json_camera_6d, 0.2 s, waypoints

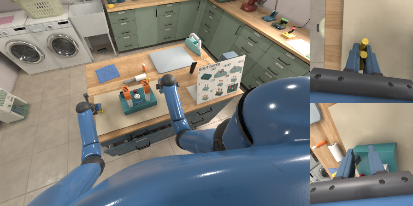R 41 -108 860, -14 5 99, 21 98 -2, 31. L -423 39 881, -11 4 99, 97 -19 11, 14. Base. Camera 1710, 0 -53 -85
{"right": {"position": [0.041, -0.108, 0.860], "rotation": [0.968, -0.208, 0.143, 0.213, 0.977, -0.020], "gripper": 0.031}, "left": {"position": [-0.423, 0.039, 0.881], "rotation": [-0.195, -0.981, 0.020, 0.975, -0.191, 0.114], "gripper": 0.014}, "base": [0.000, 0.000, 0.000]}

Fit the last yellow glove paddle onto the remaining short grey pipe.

{"right": {"position": [0.041, -0.108, 0.860], "rotation": [0.968, -0.208, 0.143, 0.213, 0.977, -0.021], "gripper": 0.031}, "left": {"position": [-0.423, 0.038, 0.882], "rotation": [-0.195, -0.981, 0.019, 0.975, -0.191, 0.114], "gripper": 0.000}, "base": [0.000, 0.000, 0.000]}
